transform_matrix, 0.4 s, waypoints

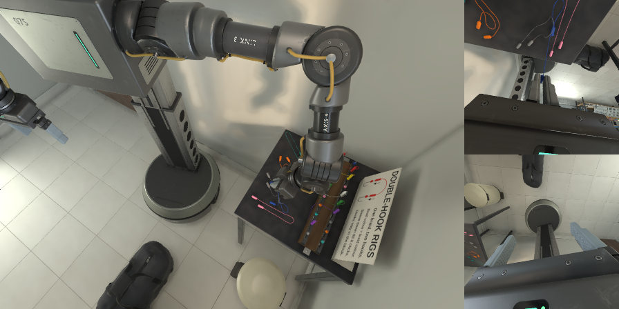R 313 -47 1188, 0 0 -100, 0 -100 0, 110. L 198 609 948, -15 -43 -89, 95 -32 0, 7. Base. Camera 524 557 1689, -47 -15 -87, -25 97 -3
right matrix: 1.000 -0.001 0.000 0.313 -0.001 -1.000 -0.001 -0.047 0.000 0.001 -1.000 1.188; gripper: 0.110
left matrix: 0.287 0.947 -0.147 0.198 0.843 -0.323 -0.431 0.609 -0.455 0.000 -0.890 0.948; gripper: 0.007
base: 0.000 0.000 0.000

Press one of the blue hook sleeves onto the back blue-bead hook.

right matrix: 1.000 -0.001 0.000 0.313 -0.001 -1.000 0.000 -0.047 0.000 0.000 -1.000 1.188
left matrix: 0.288 0.946 -0.147 0.210 0.837 -0.323 -0.442 0.626 -0.466 0.005 -0.885 1.104; gripper: 0.005
